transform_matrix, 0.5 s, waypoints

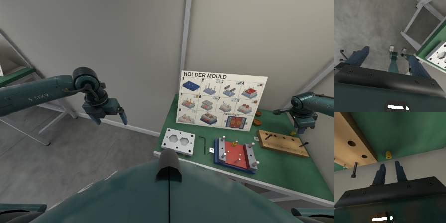R 443 -690 55, -14 -51 -85, 96 -26 0, 27. L 400 248 161, 0 0 -100, 0 -100 0, 110. Base. Camera 108 1 554, 67 1 -74, 1 -100 0
right matrix: 0.222 0.965 -0.142 0.443 0.817 -0.263 -0.512 -0.690 -0.532 -0.002 -0.847 0.055; gripper: 0.027
left matrix: 1.000 0.000 0.000 0.400 0.000 -1.000 0.000 0.248 0.000 0.000 -1.000 0.161; gripper: 0.110
base: 0.000 0.000 0.000

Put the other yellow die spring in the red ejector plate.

right matrix: 0.227 0.965 -0.134 0.442 0.818 -0.264 -0.512 -0.691 -0.529 0.007 -0.848 0.021
left matrix: 1.000 0.000 0.000 0.400 0.000 -1.000 0.000 0.247 0.000 0.000 -1.000 0.161
